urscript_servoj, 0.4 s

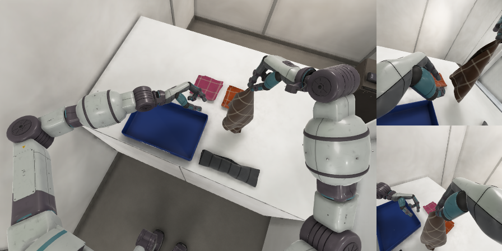R joints 109 34 -47 81 92 -79 14, 841 -83 1212, -18 39 -90, 80 59 9, 0, tips 18 48 153, 25 62 154, 9 56 78. L joints 98 57 -76 106 75 -21 68, 798 92 999, 5 -85 -53, -100 0 -9, 13, tips 21 -35 153, 23 -82 155, 9 -54 92. Torso joints 404. Base. Camera 404 -83 1847, 30 20 -93, 45 -89 -4
servoj([1.9036, 0.5910, -0.8214, 1.4115, 1.5973, -1.3815, 0.2376]) # right
rq_move(255) # right
set_thumb([0.018, 0.048, 0.153]) # right
set_index([0.025, 0.062, 0.154]) # right
set_middle([0.009, 0.056, 0.078]) # right
servoj([1.7129, 0.9949, -1.3310, 1.8503, 1.3033, -0.3613, 1.1911]) # left
rq_move(227) # left
set_thumb([0.021, -0.035, 0.153]) # left
set_index([0.023, -0.082, 0.155]) # left
set_middle([0.009, -0.054, 0.092]) # left
set_torso([0.404])
set_base([0.000, 0.000, 0.0000])

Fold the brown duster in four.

set_thumb([0.023, 0.062, 0.149]) # right
set_index([0.028, 0.049, 0.149]) # right
set_middle([0.009, 0.056, 0.079]) # right
servoj([1.7126, 0.9953, -1.3309, 1.8507, 1.3025, -0.3608, 1.1917]) # left
set_thumb([0.022, -0.034, 0.153]) # left
set_index([0.023, -0.081, 0.154]) # left
set_middle([0.009, -0.054, 0.093]) # left
